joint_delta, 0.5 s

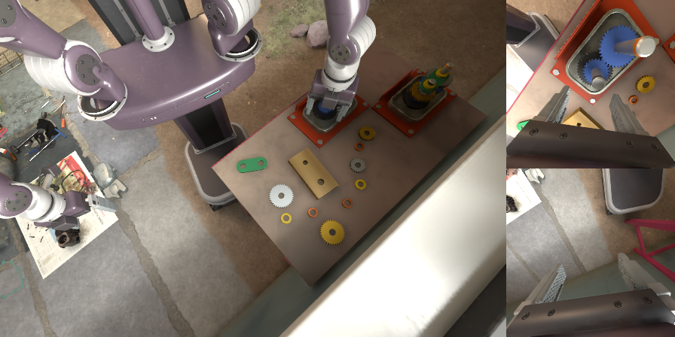R joints 38 11 39 114 0 16 -38, 284 -362 861, 0 0 -100, 0 100 0, 94. L joints 28 3 36 115 -1 25 -71, 309 325 911, 0 1 -100, 69 73 0, 72. Torso joints 681. Base. Camera 567 42 1453, -34 7 -94, 42 91 -8

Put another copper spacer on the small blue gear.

R500500500500501501498500 L326619470366510545680500 B500500500
